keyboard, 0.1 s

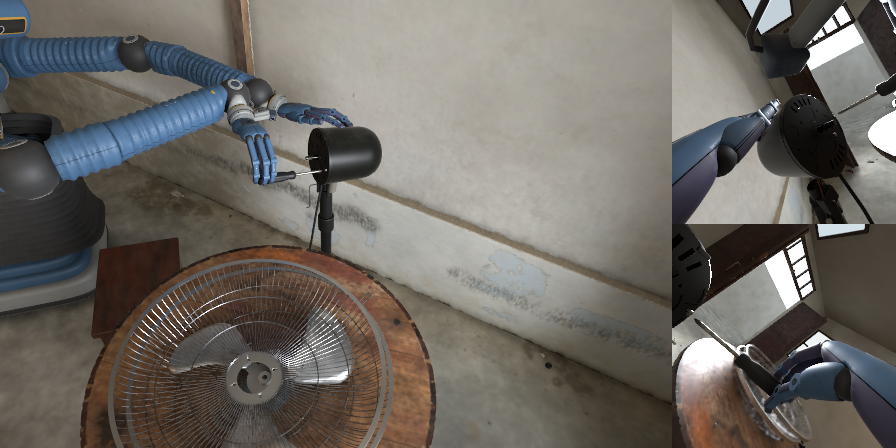R -137 753 849, 18 76 -62, 40 -64 -66, 20, tips 13 28 144, 25 63 143, 7 63 144, -10 52 137. L -19 809 1047, 49 68 -54, -74 65 15, 18, tips 62 -120 84, 33 -153 119, -17 -153 126, -23 -142 126. Camera 1616, 3 73 68, 100 -5 0

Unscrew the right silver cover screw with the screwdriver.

R> r1 s1 i9 e1 j4 x15 L> x15
